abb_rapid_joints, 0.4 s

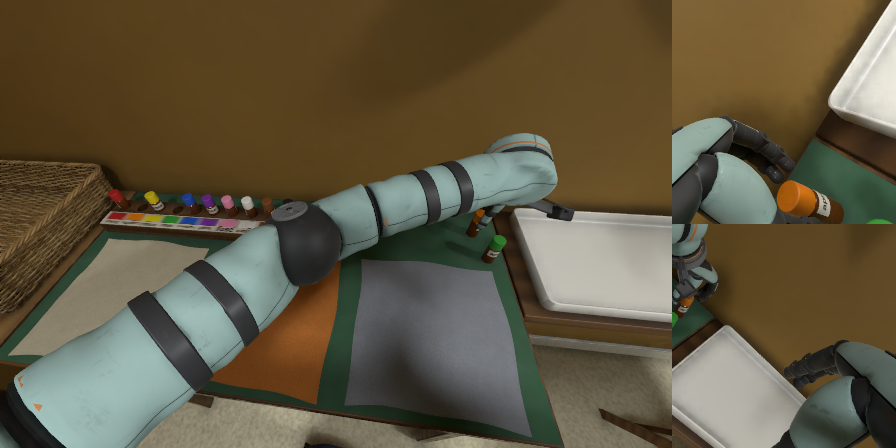R joints -5 97 53 125 -120 101 -172, 423 -368 257, 0 0 -100, 100 0 0, 81, tips 13 -10 103, 18 89 104, 3 90 105. L joints 98 -1 -58 47 63 -87 82, 623 -176 62, 0 0 -100, -98 20 0, 41, tips 13 -12 105, 18 -65 105, 3 -65 105. Torso joints 144. Base. Head 12 34. Camera 216 16 468, 63 17 -76, 19 -98 -5
T_ROB_R: MoveAbsJ [-4.5,96.5,52.8,125.0,-119.8,101.4,-172.0], vmax, fine, tool0;
T_ROB_R: g_MoveTo 80.6;
T_ROB_R: Set_thumb [12.6,-10.3,103.3];
T_ROB_R: Set_index [17.8,89.0,104.3];
T_ROB_R: Set_middle [3.4,89.6,105.3];
T_ROB_L: MoveAbsJ [98.2,-1.2,-57.9,47.3,63.4,-86.7,81.6], vmax, fine, tool0;
T_ROB_L: g_MoveTo 40.6;
T_ROB_L: Set_thumb [12.7,-12.2,104.7];
T_ROB_L: Set_index [17.7,-65.4,105.1];
T_ROB_L: Set_middle [3.5,-65.5,105.0];
Set_torso [143.6];
Set_base [0.0,0.0,0.0];
Set_head [11.6,34.3];

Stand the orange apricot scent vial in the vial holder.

T_ROB_R: MoveAbsJ [-4.6,96.5,52.7,125.0,-119.9,101.3,-172.0], vmax, fine, tool0;
T_ROB_L: MoveAbsJ [97.7,-1.1,-58.2,47.5,63.0,-86.1,81.7], vmax, fine, tool0;
T_ROB_L: Set_thumb [13.0,-12.1,104.7];
T_ROB_L: Set_index [17.7,-65.0,105.0];
Set_base [0.3,-0.1,0.0];
